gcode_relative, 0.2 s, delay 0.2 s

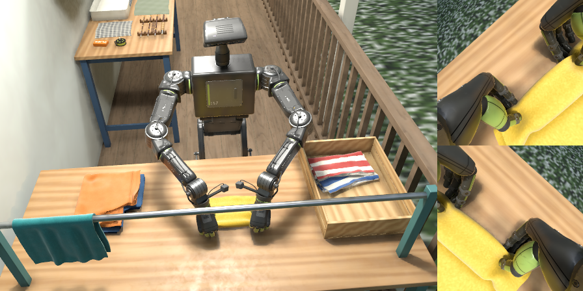R 612 -83 817, -36 9 -93, 92 21 -34, 17, tips 16 19 124, 22 50 125, 4 52 125, -12 52 122, -28 53 109. L 610 74 817, -31 -10 -95, -94 20 28, 16, tips 17 -19 124, 21 -50 125, 4 -50 126, -13 -48 121, -28 -52 109. Base. Camera 1586 -81 2119, -75 2 -66, 6 100 -3

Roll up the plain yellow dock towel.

T1 G91 G1 X-0.4 Y-0.1 Z0.2 A0.0 B0.0 C0.0 S0.0
T1 M100 (thumb) 0.7 15.3 -3.3
T1 M100 (index) -0.8 -5.4 -2.4
T1 M100 (middle) -0.1 -1.5 -2.0
T2 G91 G1 X-0.4 Y0.0 Z0.3 A0.0 B0.0 C0.0 S0.2
T2 M100 (thumb) 1.6 -13.7 -4.5
T2 M100 (index) -1.4 7.5 -3.2
T2 M100 (middle) 0.8 4.0 -2.2
